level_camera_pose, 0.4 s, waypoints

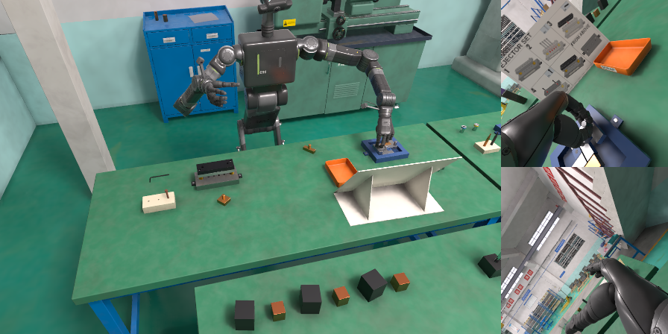R -90 604 1164, 92 -13 -37, -39 -11 -91, 96, tips 15 -12 123, 21 106 124, 4 106 125, -13 107 122, -28 104 102. L 620 1012 1337, 2 100 -4, 14 4 99, 4, tips 15 -36 124, 24 -53 125, 6 -57 126, -9 -40 59, -20 -38 54. Base. Camera 1081, -1 65 76, 100 2 0
R477651541592487463461489409096t500500500i500500500m500500500r500500500l500500500 L655753584502600496514504599004t500500500i500500500m500500500r500500500l500500500 B500500500

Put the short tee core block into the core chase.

R477651541592487462461489409096 L655754584502600496514504599000t502486495i498507497m500507497
